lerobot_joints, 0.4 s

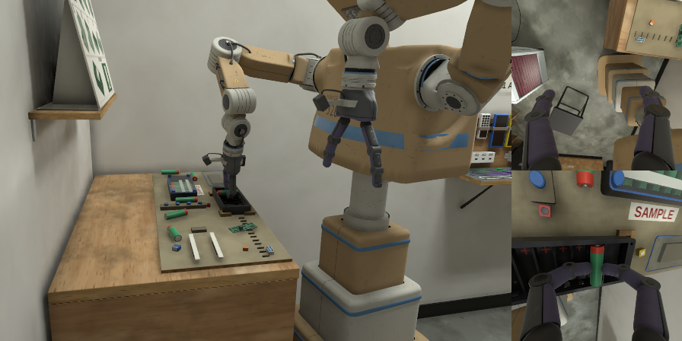R joints 104 17 -128 114 -72 1 -78, 316 -275 28, -4 -31 -95, -16 -94 32, 12, tips 0 -15 130, 0 14 131. L joints 140 40 -112 135 -72 33 -86, 279 254 233, 0 0 -100, 0 -100 0, 126, tips 0 75 146, 0 -74 147. Torso joints 499. Base. Camera 757 848 413, -42 -88 -25, -91 42 4
{"right_j1.pos": 103.5, "right_j2.pos": 16.6, "right_j3.pos": -127.7, "right_j4.pos": 114.0, "right_j5.pos": -72.2, "right_j6.pos": 0.9, "right_j7.pos": -77.7, "right_grip.pos": 10, "right_thumb_x.pos": 0.0, "right_thumb_y.pos": -15.0, "right_thumb_z.pos": 129.9, "right_index_x.pos": 0.0, "right_index_y.pos": 13.8, "right_index_z.pos": 130.7, "left_j1.pos": 139.7, "left_j2.pos": 39.9, "left_j3.pos": -111.7, "left_j4.pos": 135.4, "left_j5.pos": -71.5, "left_j6.pos": 33.1, "left_j7.pos": -86.1, "left_grip.pos": 100, "left_thumb_x.pos": 0.0, "left_thumb_y.pos": 74.6, "left_thumb_z.pos": 146.0, "left_index_x.pos": 0.0, "left_index_y.pos": -74.1, "left_index_z.pos": 146.5, "t1.pos": 499.4, "forward.pos": 0.0, "left.pos": 0.0, "turn_left.pos": 0.0}

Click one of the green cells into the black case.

{"right_j1.pos": 103.6, "right_j2.pos": 16.7, "right_j3.pos": -127.7, "right_j4.pos": 114.3, "right_j5.pos": -72.2, "right_j6.pos": 0.8, "right_j7.pos": -77.7, "right_grip.pos": 13, "right_thumb_x.pos": 0.0, "right_thumb_y.pos": -17.0, "right_thumb_z.pos": 129.9, "right_index_x.pos": 0.0, "right_index_y.pos": 15.8, "right_index_z.pos": 130.7, "left_j1.pos": 139.7, "left_j2.pos": 39.9, "left_j3.pos": -111.7, "left_j4.pos": 135.4, "left_j5.pos": -71.5, "left_j6.pos": 33.1, "left_j7.pos": -86.2, "left_grip.pos": 100, "left_thumb_x.pos": 0.0, "left_thumb_y.pos": 74.6, "left_thumb_z.pos": 146.0, "left_index_x.pos": 0.0, "left_index_y.pos": -74.1, "left_index_z.pos": 146.5, "t1.pos": 499.4, "forward.pos": 0.0, "left.pos": 0.0, "turn_left.pos": 0.0}
